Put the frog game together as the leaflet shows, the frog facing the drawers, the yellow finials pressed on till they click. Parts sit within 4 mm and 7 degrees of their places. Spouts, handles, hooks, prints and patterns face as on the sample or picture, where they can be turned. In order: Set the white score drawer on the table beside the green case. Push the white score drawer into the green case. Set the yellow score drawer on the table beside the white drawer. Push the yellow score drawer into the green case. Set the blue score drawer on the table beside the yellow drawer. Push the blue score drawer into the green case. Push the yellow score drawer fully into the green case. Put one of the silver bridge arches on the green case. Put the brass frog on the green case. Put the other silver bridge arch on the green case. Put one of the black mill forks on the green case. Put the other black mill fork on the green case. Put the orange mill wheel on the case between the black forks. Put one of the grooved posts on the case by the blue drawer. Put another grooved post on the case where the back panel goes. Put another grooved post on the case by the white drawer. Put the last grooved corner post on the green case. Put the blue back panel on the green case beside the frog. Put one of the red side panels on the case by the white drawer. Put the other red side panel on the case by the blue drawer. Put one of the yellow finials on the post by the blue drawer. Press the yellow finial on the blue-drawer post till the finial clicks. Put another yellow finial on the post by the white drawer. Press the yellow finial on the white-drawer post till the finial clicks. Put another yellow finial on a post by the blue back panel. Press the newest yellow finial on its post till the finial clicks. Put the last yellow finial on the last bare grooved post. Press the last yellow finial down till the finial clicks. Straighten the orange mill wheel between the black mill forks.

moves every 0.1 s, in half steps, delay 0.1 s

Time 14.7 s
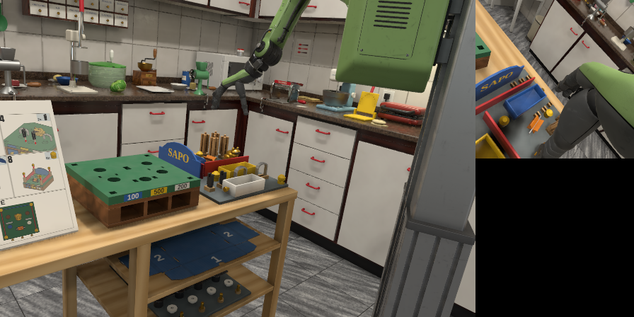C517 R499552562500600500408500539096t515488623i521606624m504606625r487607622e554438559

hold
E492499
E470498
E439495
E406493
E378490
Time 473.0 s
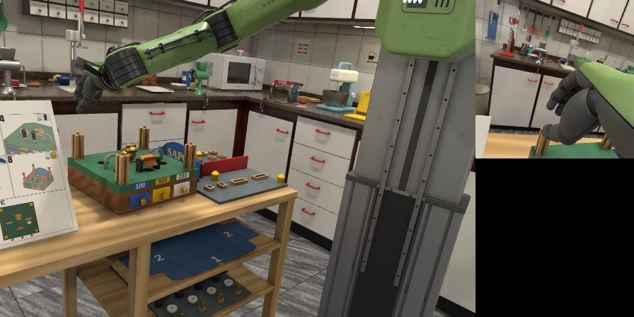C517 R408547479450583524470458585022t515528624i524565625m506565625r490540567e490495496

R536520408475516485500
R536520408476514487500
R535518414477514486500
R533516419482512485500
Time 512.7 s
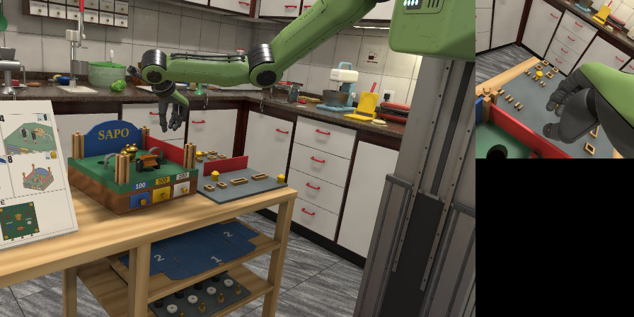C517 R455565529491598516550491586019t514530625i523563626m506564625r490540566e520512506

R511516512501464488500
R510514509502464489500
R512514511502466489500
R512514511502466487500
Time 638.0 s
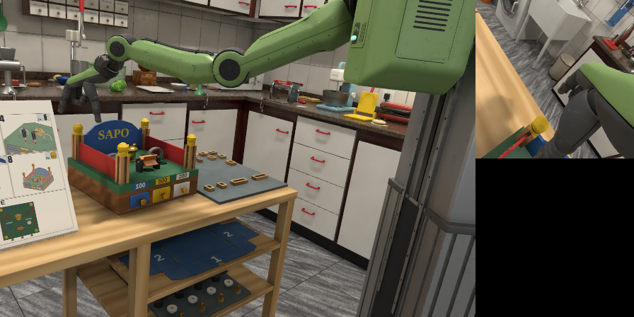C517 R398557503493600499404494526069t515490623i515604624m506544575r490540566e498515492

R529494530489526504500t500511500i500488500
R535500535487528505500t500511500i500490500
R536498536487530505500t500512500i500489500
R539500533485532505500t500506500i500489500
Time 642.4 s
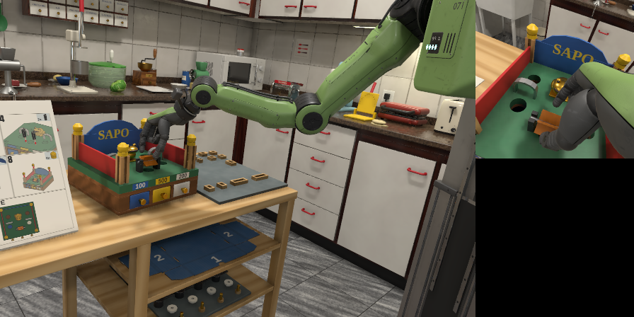C517 R448577494477594474425500566027t515518624i515576626m506544574r490540567e552539497

R500520500
R500506500500500500500
hold
R500498500
hold
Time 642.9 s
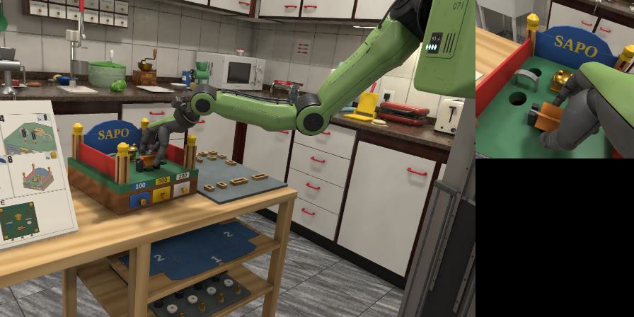C517 R449581494477594473425500566027t515518624i515576626m506544574r490540567e553539497

hold
R500500500
R500502500
R500504500
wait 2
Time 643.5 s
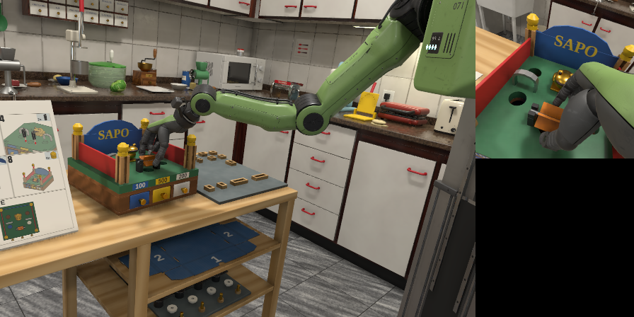C517 R449581495477594473425500566027t515518624i515576626m506544574r490540567e553539497

hold
Rt500507500i500493500
Rt500506500
Rt500506499i500494499m500500499r500500499
R498500500t500502500i500497500m500500501
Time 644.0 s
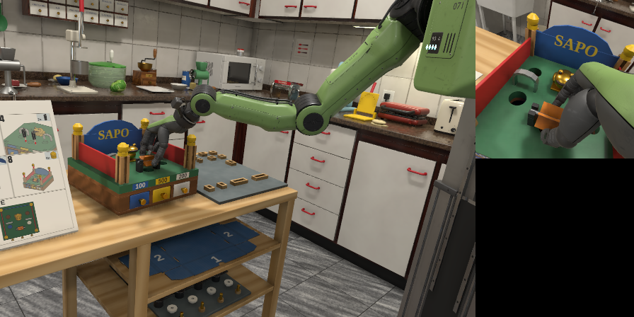C517 R448581495477594473425500566019t515523624i515571626m506544574r490540567e553539497

Rt500503500i500495500m500500501
Ri500496500
Rt500504500i500496500
Rt500501500
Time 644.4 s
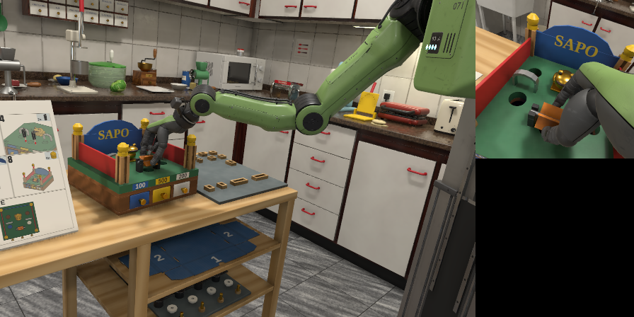C517 R448581495477594473425500566014t515526624i516566625m506543575r490540566e553539497

Rt500507498i500492498m500500498r500500499
Rt500502500i500499500m500500499r500500501
Rt500504499i500496499r499500500
Rt500499501i500503501m500500501r500500501
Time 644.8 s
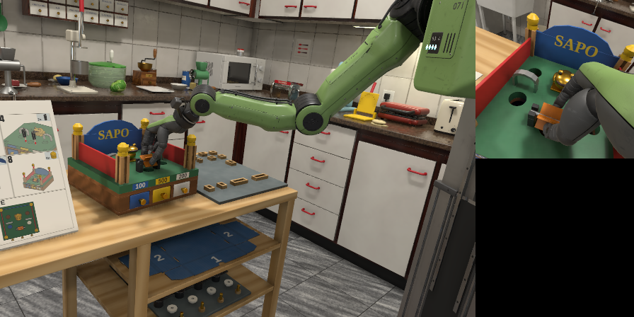C517 R448581495477594473425500566007t515530624i516562625m506543573r490540566e553539497

Rt500503499i500496499m500501500r500500499
Rt500500501i500501501m500500501r501500500
Rt500504499i500496499m500500499
R502500500t501510497i502490497m500500497r500500497
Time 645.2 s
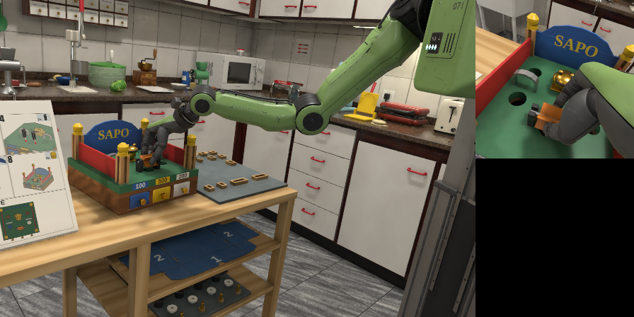C517 R448582495477594473425500566006t515531624i516562625m506544574r490540566e553539497

Rt501514496i502486495m500500497
Rt501511497i501491497m500500497
Rt501511497i501491497m500500497r500500497
Rt501510497i501492497m500500497
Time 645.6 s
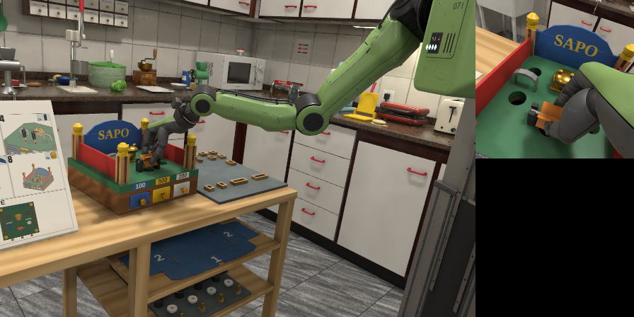C517 R449582495477594473425500566002t515534623i516558624m506544570r490540563e553539497

Rt501508498i501493498m500500497r500500497
Rt501507498i501494498m500500497r500501497
Rt501506498i501495498m500500497
Rt501505499i501496499m500500497r500501498
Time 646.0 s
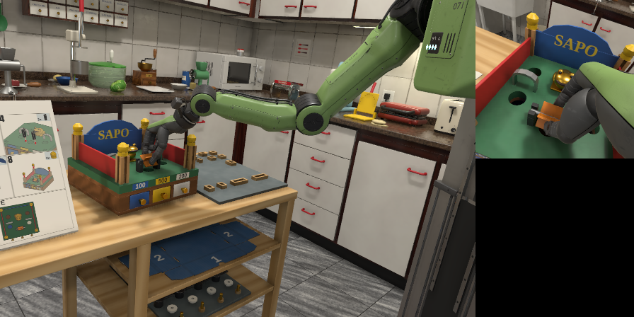C517 R448582495477594473425500566002t515534623i516558624m506544567r490541559e553539497

Rt500504499i500498499
Rt500501500i500499500m500500501r500499500
Rt500499500i500501500r500499501
Rt500498500i500502500r500500501
Rt500497500i500503500
Rt500496500i500504500
Rt500488501i499513501m500500502r500499504
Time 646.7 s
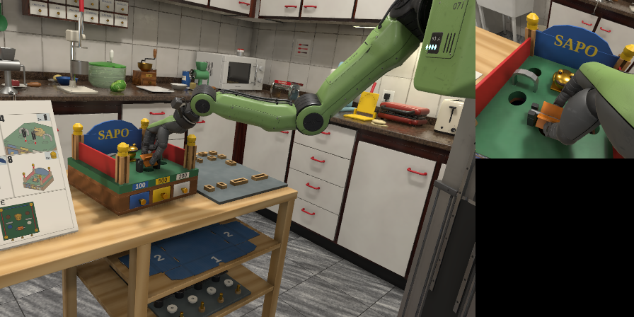C517 R448582495477594473425500566006t515531623i516561624m507544566r490541558e553539497

Rt500488501i499513501r500499505
Ri499510501m500500502r500499506
Rm500500506r500500504
Rt500498500i500502500
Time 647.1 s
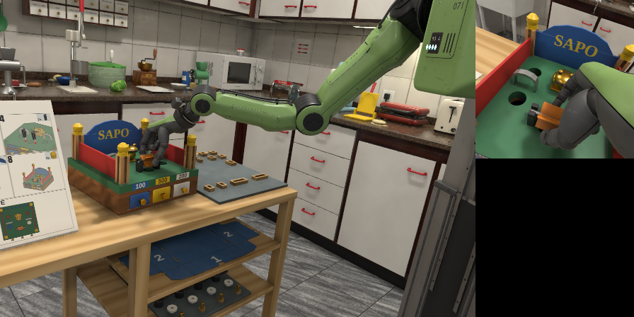C517 R448581495477594473425500566025t515519624i515574625m507544568r490540563e553539497

hold
Rm500500502
hold
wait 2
R500476498t500492500i500508500
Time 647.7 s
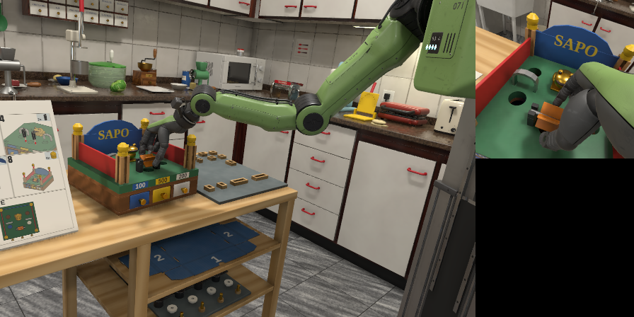C517 R448582495477594473425500566027t515518624i515576625m507544574r490540565e553539497

R499450494500502500500t500484500i500516500
R498440474498500498500
R499442452493498497500
R497446430491498493500
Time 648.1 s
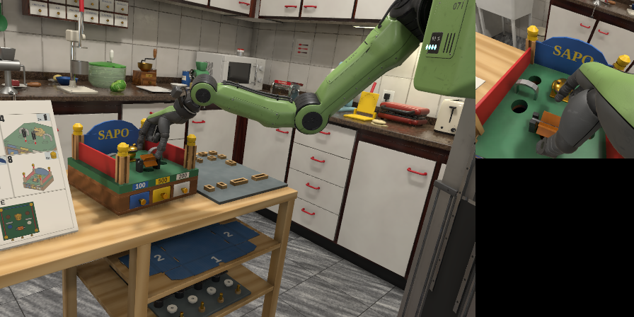C517 R448573492477593473425500566047t515505625i515590625m507544574r490540565e552538497

R498448417489496492500
R498452409487494492500
R500456409487494492500
R502458407487492492500
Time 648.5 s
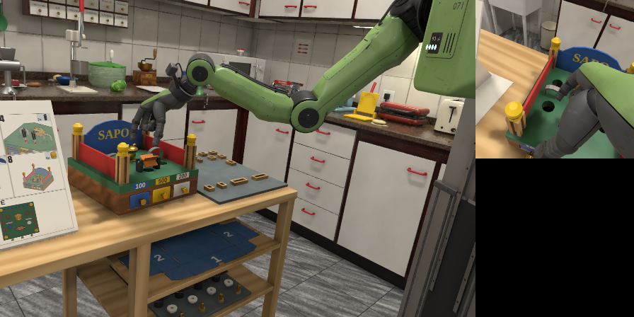C517 R448562476483592465423510563051t515501624i515592625m507544574r490540565e547536488

R504462406487492492500
R508464404487492492500
R510468403487492492500
R512470403487490492500
